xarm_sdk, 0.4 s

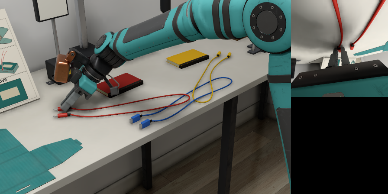R 824 226 17, 30 63 -72, -90 44 1, 11. Camera -158 626 600, 72 -51 -48, -59 -80 -3
arm.set_servo_cartesian([824.2, 225.9, 17.1, 179.6, 44.0, -116.4])
arm.set_gripper_position(83)

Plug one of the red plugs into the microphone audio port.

arm.set_servo_cartesian([825.8, 198.4, 67.6, 179.9, 43.9, -118.7])
arm.set_gripper_position(0)
